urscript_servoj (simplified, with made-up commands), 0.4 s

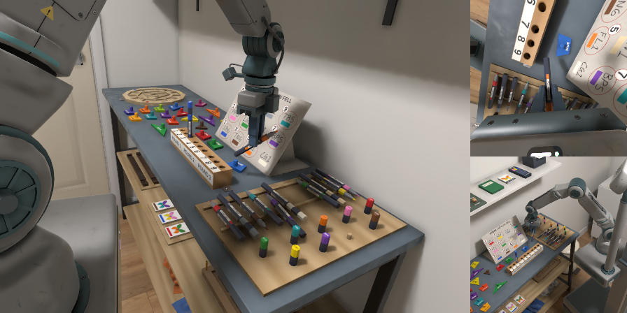R joints -47 34 -12 97 7 49 84, 486 321 122, 2 -2 -100, 79 61 1, 12. Torso joints 518. Base. Camera 202 -280 391, 33 84 -43, 94 -33 7
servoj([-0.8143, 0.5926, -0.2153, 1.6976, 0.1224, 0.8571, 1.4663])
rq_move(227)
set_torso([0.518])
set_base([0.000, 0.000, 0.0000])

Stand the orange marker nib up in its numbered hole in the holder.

servoj([-1.0995, 0.5976, -0.3230, 1.6806, -0.1420, 0.8853, 1.6571])
rq_move(255)
set_base([0.000, 0.000, 0.0001])
